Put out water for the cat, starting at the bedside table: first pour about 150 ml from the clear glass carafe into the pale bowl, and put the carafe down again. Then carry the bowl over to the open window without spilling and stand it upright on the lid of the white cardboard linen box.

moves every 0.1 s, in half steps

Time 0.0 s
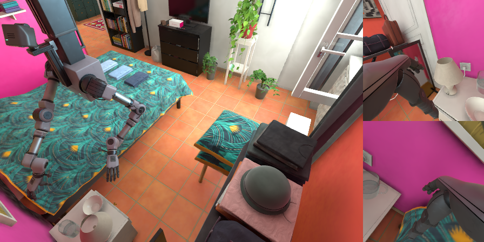C547 R257808375500600500445500417096t515488623i526605624m505606625r484606622l460602603e264713465 L369792398479588457463533587096t515512623i526395624m505394625r484394622l460398603e413734504

hold
R497500501
R490498501499504502500
R477496499499510502500
R460492499498516503500
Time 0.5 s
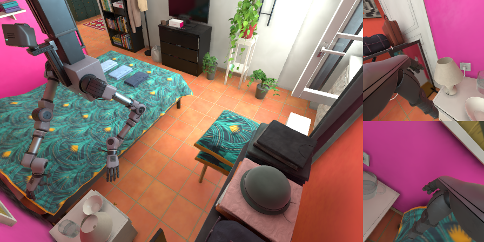C547 R254807375499600499442499418096t515488623i526605624m505606625r484606622l460602603e264713465 L369792397479588457463533587096t515512623i526395624m505394625r484394622l460398603e413734504

R443492503497520505500e500532522
R429484505494526508500e501534524
R416480514493532510500
R403472522491540511500
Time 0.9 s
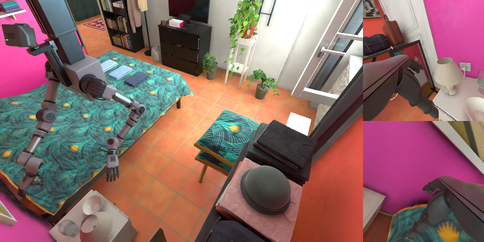C547 R240804376494600496429493430096t515488623i526605624m505606625r484606622l460602603e264720470 L369792398479588457463533587096t515512623i526395624m505394625r484394622l460398603e413734504

R396470534489542512500
R389460544488546514500
R387454557487550516500
R388446570484552516500
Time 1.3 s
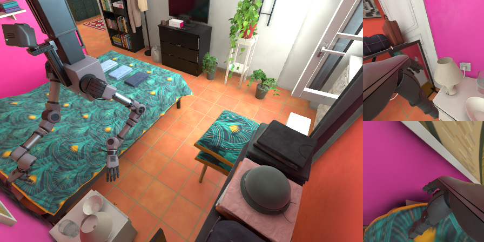C547 R218796385484598492411482457096t515488623i526605624m505606625r484606622l460602603e264729478 L369792398479588457463533587096t515512623i526395624m505394625r484394622l460398603e413734504

R400444577483550515500
R406438586483550515500
R418438590483548515500
R429438587483544518500
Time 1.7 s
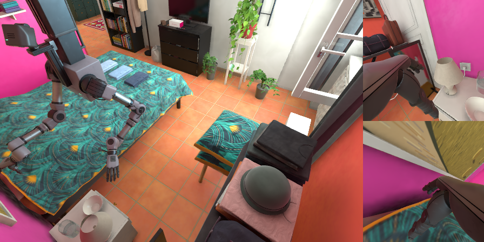C547 R198784402470595488405469493096t515488623i526605624m505606625r484606622l460602603e264737488 L369792398479588457463533587096t515512623i526395624m505394625r484394622l460398603e413734504

R445446581484538516500
R458450573487534513500
R468458563489528509500
R479468546490520508500
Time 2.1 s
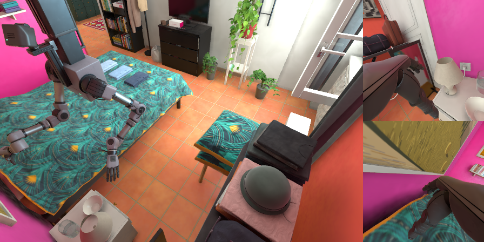C547 R188773417459590486410462519096t515488623i526605624m505606625r484606622l460602603e266742495 L369792398479588457463533587096t515512623i526395624m505394625r484394622l460398603e413734504

R487480530494514506500
R496492514
R498498503
hold
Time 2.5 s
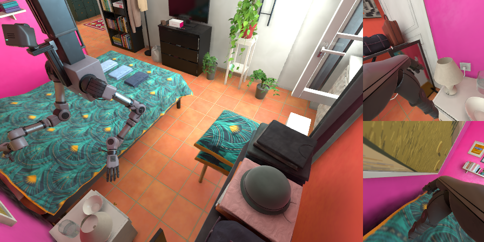C547 R187770421456589486412460526096t515488623i526605624m505606625r484606622l460602603e266743497 L369792398479588457463533587096t515512623i526395624m505394625r484394622l460398603e413734504

hold
R500500500
R501498506499502502500 L497498501498502499500
R500498514496506502500 L492496502496504495500
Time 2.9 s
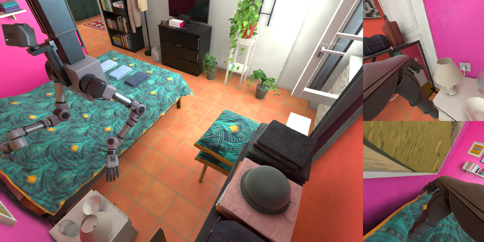C547 R186770422455588487413460527096t515488623i526605624m505606625r484606622l460602603e266743497 L368792398479588457463534587096t515512623i526395624m505394625r484394622l460398603e413734504

R500496529496512502500 L486492503494508491500
R500494543493516503500 L478490504489510488500
R500490558492522504500 L469486503487516484500
R501488570489528505500 L462486506485518480500
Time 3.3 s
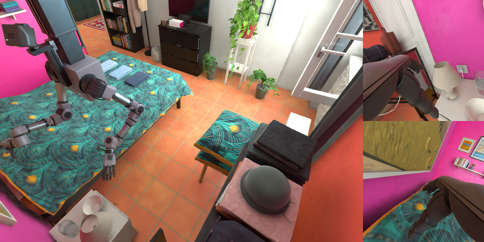C547 R186768432451587488418459540096t515488623i526605624m505606625r484606622l460602603e268745501 L363790398484586451475544586096t515512623i526395624m505394625r484394622l460398603e410735505

R503484579488532507500 L457484510484522477500
R505482583487532508500 L453486512482522476500
R508482585486532510500 L454490515483524474500
R510482586486534510500 L451492515483524474500
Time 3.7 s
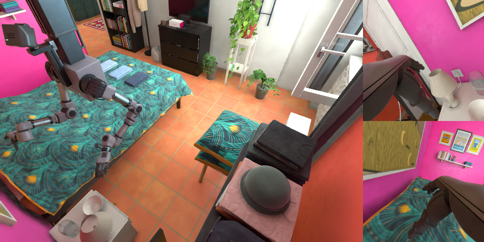C547 R187765449444582491432460561096t515488623i526605624m505606625r484606622l460602603e273748508 L354787401491582443498557582096t515512623i526395624m505394625r484394622l460398603e406737508

R513480585486534510500 L450496517485524476500
R514480584486534510500 L450498517486522474500
R516478583486532510500 L452502521486524474500
R518478582488532511500 L453504524489524473500
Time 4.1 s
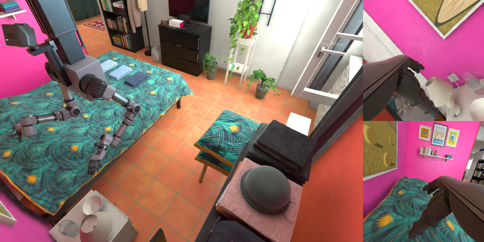C547 R190760466437577497450463579096t515488623i526605624m505606625r484606622l460602603e277750516 L344787404496576436522563574096t515512623i526395624m505394625r484394622l460398603e402738510

R521476584487532513500 L453506524489524473500
R523478580487532513500 L456508523490520476500
R524478579487530513500 L462510520490518479500
R523480570488528511500 L470508516494514484500
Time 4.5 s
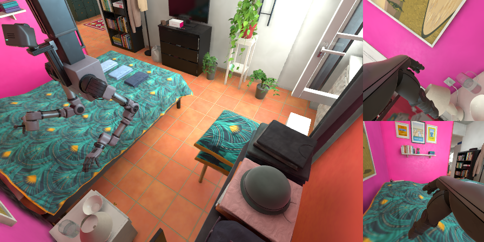C547 R195755483430572503472468590096t515488623i526605624m505606625r484606622l460602603e282751523 L336788409500572430542563565096t515512623i526395624m505394625r484394622l460398603e398738512

R520482559489524509500 L479506510496510488500
R517484547491520506500 L487504506498508492500
R512490532495514504500 L493502503
R508494520498510503500
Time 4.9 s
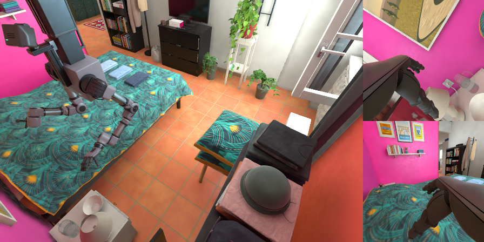C547 R198752492428569508485473595096t515488623i526605624m505606625r484606622l460602603e284752527 L334789410501571429548562562096t515512623i526395624m505394625r484394622l460398603e397739513

R503498509
hold
R500500500500500500500
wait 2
B500503505
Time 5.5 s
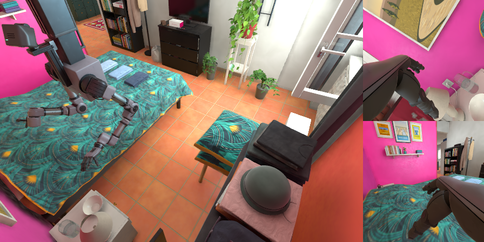C547 R198752493428568509486472595096t515488623i526605624m505606625r484606622l460602603e285752527 L334789410501571430548562563096t515512623i526395624m505394625r484394622l460398603e397738513

B500507514
B500513524
B500519535
B501525544
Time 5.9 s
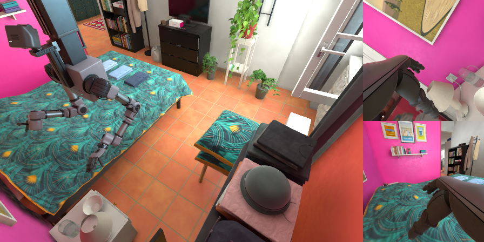C547 R205752480427568504479472594096t515488623i526605624m505606625r484606622l460602603e288752522 L346789408506571430543562566096t515512623i526395624m505394625r484394622l460398603e401738514

B502530554
B503534561
B505537567
L502500501 B507542574
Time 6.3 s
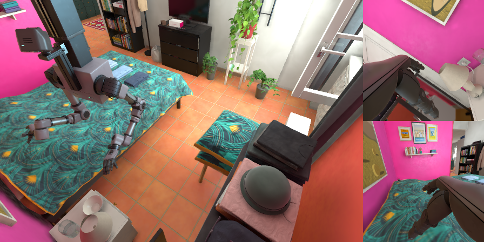C547 R224752450428568491463472589096t515488623i526605624m505606625r484606622l460602603e298752507 L376789404518571432531562573096t515512623i526395624m505394625r484394622l460398603e411738519

B510544580
B512546583
B513547586
B512547585
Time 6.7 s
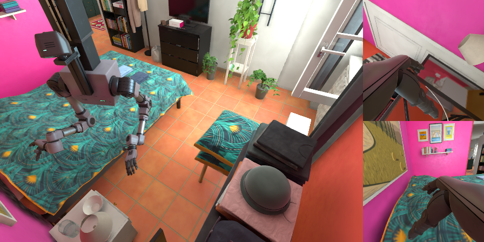C547 R257752413432568474443472577096t515488623i526605624m505606625r484606622l460602603e315752487 L416788404534571438513562578096t515512623i526395624m505394625r484394622l460398603e422738524

B512547586
B511546583
B511545582
B511543579
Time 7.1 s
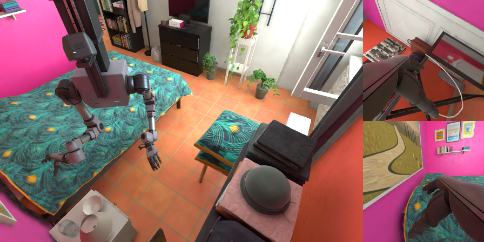C547 R297752386440568459426472562096t515488623i526605624m505606625r484606622l460602603e336752471 L453789414547571448494562578096t515512623i526395624m505394625r484394622l460398603e431738532

B511540573
B510536565
B509532558
B508528552
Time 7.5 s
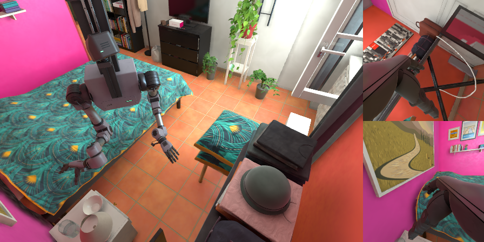C547 R332752372448568449416472547096t515488623i526605624m505606625r484606622l460602603e356752461 L480789428556571457480562576096t515512623i526395624m505394625r484394622l460398603e437738540

B507523542
B505517532
B503511521
B502506512
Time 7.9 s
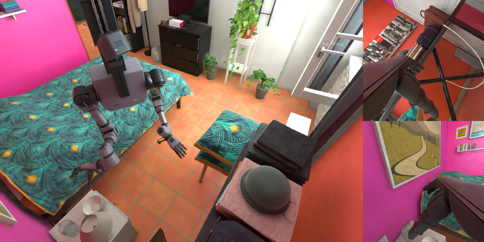C547 R349752367453568444413472540096t515488623i526605624m505606625r484606622l460602603e366752458 L492789436559571462473562574096t515512623i526395624m505394625r484394622l460398603e440738545

hold
hold
hold
hold
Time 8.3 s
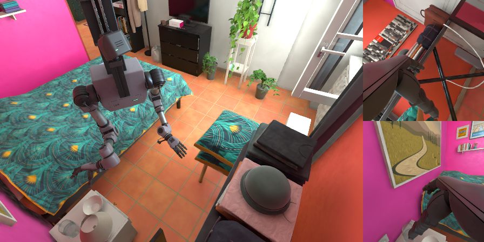C547 R349752367453568444412472540096t515488623i526605624m505606625r484606622l460602603e367752458 L492789436560571462473562574096t515512623i526395624m505394625r484394622l460398603e440738545

hold
R500500500
hold
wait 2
R500504500 L500504500
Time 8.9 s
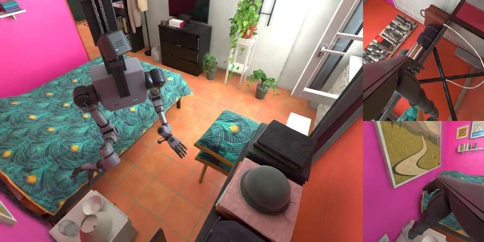C547 R349752367453568444412472540096t515488623i526605624m505606625r484606622l460602603e367752458 L492789436560571462473562574096t515512623i526395624m505394625r484394622l460398603e440738545

R500514500e500514500 L500514500e500514500
R500526500e500528500 L500526500e500528500
R500540500e500540500 L500540500e500540500
R500550500e497544501 L500550500e501544498
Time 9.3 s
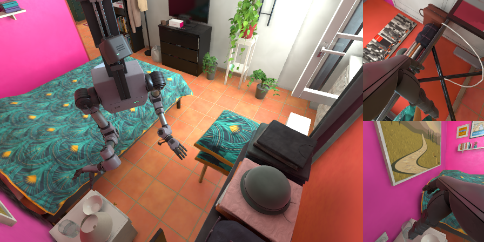C547 R349758367453568444412472540096t515488623i526605624m505606625r484606622l460602603e367756458 L492795436560571462473562574096t515512623i526395624m505394625r484394622l460398603e440743545

R500554500e496546502 L500554500e504548498
R500548500e499544502 L500548500e501546498
R500542500e500544500 L500542500e500542500
R500544500e500544500 L500544500e500544500
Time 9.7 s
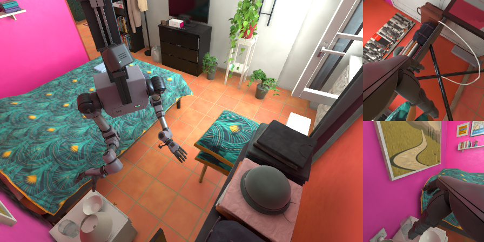C547 R349768367453568444412472540096t515488623i526605624m505606625r484606622l460602603e366766458 L492805436560571462473562574096t515512623i526395624m505394625r484394622l460398603e440752545

R500544500e500544500 L500544500e500544500
R500542500e500544500 L500544500e500544500
R500542500e500544500 L500542500e500544500
R500544500e500544500 L500544500e500544500
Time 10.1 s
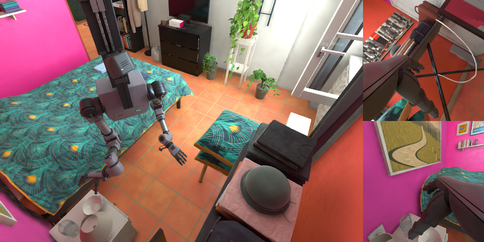C547 R349778367453568444412472540096t515488623i526605624m505606625r484606622l460602603e366775458 L492814436560571462473562574096t515512623i526395624m505394625r484394622l460398603e440762545

R500542500e500542500 L500542500e500542500
R500542500e500542500 L500542500e500542500
R500542500e500544500 L500542500e500544500
R500540500e501544498 L500540500e499544502
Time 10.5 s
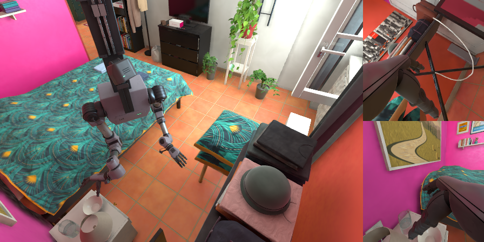C547 R349786367453568444412472540096t515488623i526605624m505606625r484606622l460602603e366783458 L492823436560571462473562574096t515512623i526395624m505394625r484394622l460398603e440770545

R500532500e504544498 L500532500e496542502
R500520500e506532499 L500520500e496530502
hold
hold
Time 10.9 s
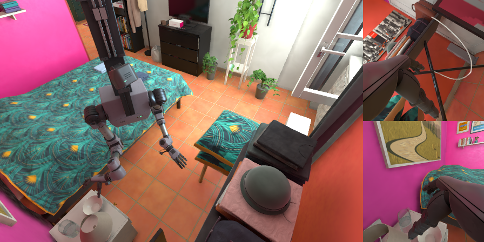C547 R349789367453568444412473540096t515488623i526605624m505606625r484606622l460602603e367790458 L492826436560571462473562574096t515512623i526395624m505394625r484394622l460398603e440777545

hold
hold
hold
R494508498
R488516497498498499500
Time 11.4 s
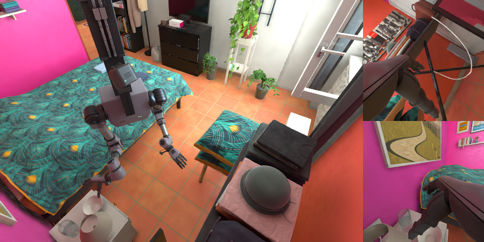C547 R349791367453568444412473540096t515488623i526605624m505606625r484606622l460602603e366790458 L492826436560571462473562574096t515512623i526395624m505394625r484394622l460398603e440776545

R474530495496496499500
R464544493492496497500
R451560491491494496500
R440572486491492496500
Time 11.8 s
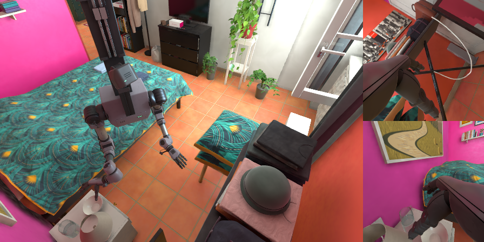C547 R341801365457566438410476538096t515488623i526605624m505606625r484606622l460602603e351791457 L492826436560571462473562574096t515512623i526395624m505394625r484394622l460398603e440776545

R432580486489492495500
R431582485489492495500
R431586485489490495500
R431586485490490493500
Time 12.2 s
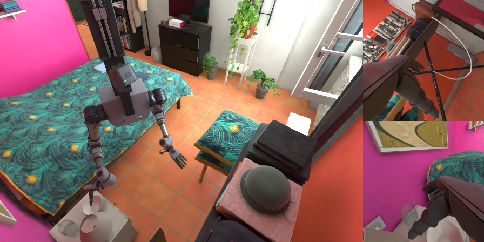C547 R327817361462561431408482534096t515488623i526605624m505606625r484606622l460602603e328787456 L492826436559571462473562574096t515512623i526395624m505394625r484394622l460398603e440776545

R430586487488490492500
R428586485487492494500
R432584486489492495500
R433584484489492495500
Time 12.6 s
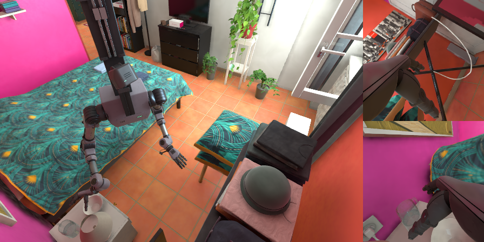C547 R313835358469556423405488530096t515488623i526605624m505606625r484606622l460602603e317783454 L492826436560571462473562574096t515512623i526395624m505394625r484394622l460398603e440776545

R438580478491492496500
R445574470493494496500
R455566460495494497500
R463556454497496498500
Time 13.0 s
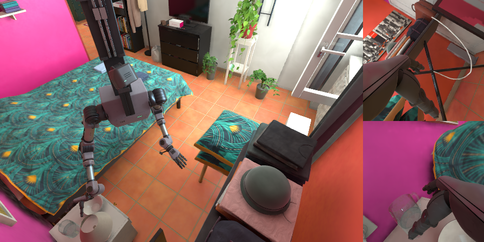C547 R301850351474552419404492526096t515488623i526605624m505606625r484606622l460602603e316782448 L492826436560571462473562574096t515512623i526395624m505394625r484394622l460398603e440776545

R472548445498498499500
R480542443
R486536442
R490530450
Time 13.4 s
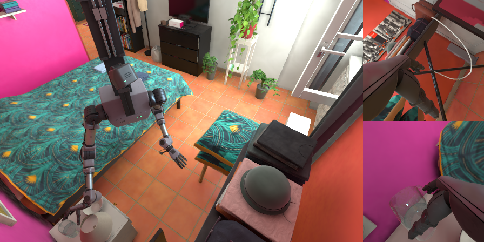C547 R297858340475552418404493525096t515488623i526605624m505606625r484606622l460602603e324783435 L492826436560571462473562574096t515512623i526395624m505394625r484394622l460398603e440776545

R490526457
R491520467
R493516474
R496512481
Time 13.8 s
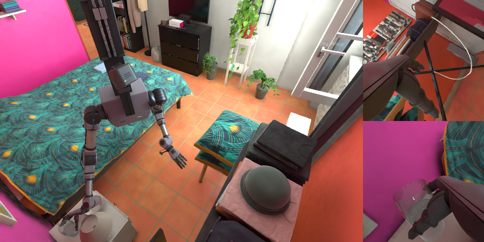C547 R295862334474552418404493525096t515488623i526606624m505606625r484606622l460602603e331781422 L492826436560571462473562574096t515512623i526395624m505394625r484394622l460398603e440776545

R499508487
R498506492
hold
hold
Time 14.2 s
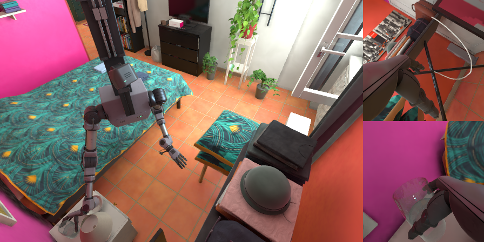C547 R295863332474552418404493525096t515488623i526606624m505606625r484606622l460602603e334780417 L492826436560571462473562574096t515512623i526395624m505394625r484394622l460398603e440776545

hold
hold
Rt500503501m500497500r500497500l501498501
Rt500505501m500495500r500495500l501497502
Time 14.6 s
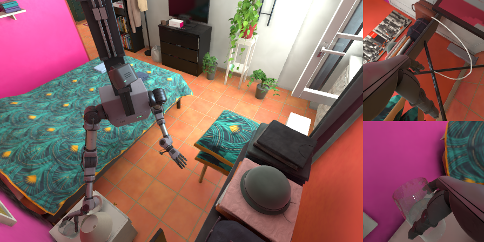C547 R295863332474552419404493525096t515489623i526606624m505605625r484604622l461601604e334780417 L492826436560571462473562574096t515512623i526395624m505394625r484394622l460398603e440776545

Rt500501500m500495500r500495500
Rt500498499m500495500r500495500
Rm500495500r500495500l500498501
Rm500495500r500495500l501498501
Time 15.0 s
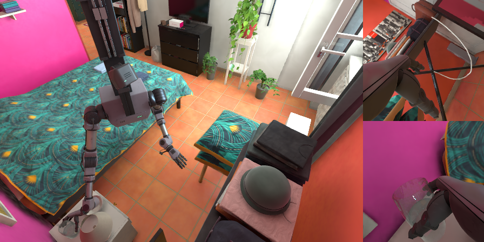C547 R295863332474552419404492525096t515488623i526606624m505598625r485597622l461598605e334780417 L492826436560571462473562574096t515512623i526395624m505394625r484394622l460398603e440776545

Rm500495500r500495500l501497501
Rm500495500r500495500
Rm500499500r500495500
Rt500524504i499491503m500496500r500502500l500499501
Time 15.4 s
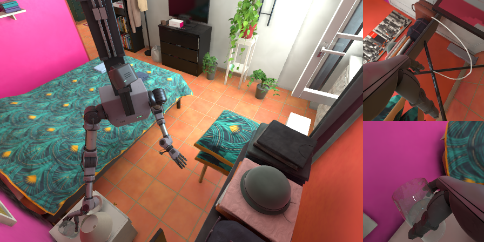C547 R294863332474552419404492526096t515489623i526605624m505595625r485591622l462595606e334780417 L492826436560571462473562574096t515512623i526395624m505394625r484394622l460398603e440776545

Rt501544502i499481504m500491500
Rt503556496i498474504m500485499
Ri498476504m500483499
Rt502552494i499477503m500481498r500499500l500498501
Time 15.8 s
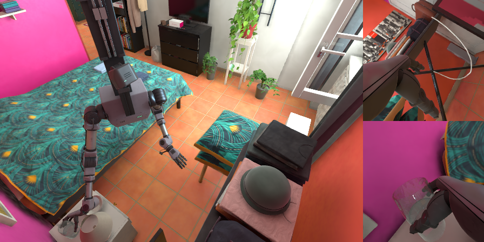C547 R294863332475552418404493526087t515496625i526602626m505595625r485595622l462594607e334780417 L492826436560571462473562574096t515512623i526395624m505394625r484394622l460398603e440776545

Ri498476503
hold
hold
R502496501
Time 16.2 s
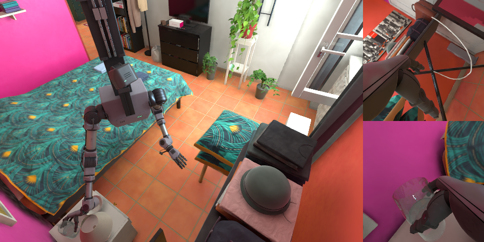C547 R294863332475552418404493526086t515496625i525599626m505595625r485594622l462593608e334780417 L492826436560571462473562574096t515512623i526395624m505394625r484394622l460398603e440776545

R502492501
R500486500
R498478499
R496470502t508552494i499478503r500493500
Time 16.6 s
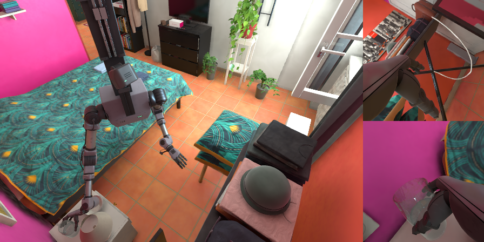C547 R295860333475552419404493526086t510497624i525599626m505596625r485595622l462593608e331781421 L492826436560571462473562574096t515512623i526395624m505394625r484394622l460398603e440776545

R496466507499498504500
R496462517502496508500
R496464524503496509500t509552494i499478503r500499500
R495468535504494512500i499478503r499500500
